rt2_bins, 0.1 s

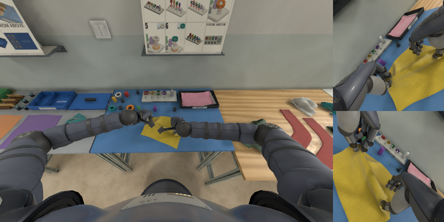R 472 -46 31, 3 2 -100, 99 12 3, 39, tips 15 20 124, 21 73 125, 4 74 125, -12 74 122, -28 76 109. L 493 111 68, 1 -2 -100, -93 36 -2, 0, tips 15 -49 121, 23 -58 126, 4 -58 124, -12 -52 122, -28 -55 109. Base. Head 0 52. Camera 125 0 658, 62 0 -79, 0 -100 0

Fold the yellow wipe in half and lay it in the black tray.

0 128 128 125 128 128 128 152 128 128 128 128 128 128 128 128 128 128 128 128 128 128 128 128 128 128 128 128 128 255 128 128 128 128 128 128 128 128 128 128 128 128 128 128 128 128 128 128 128 128
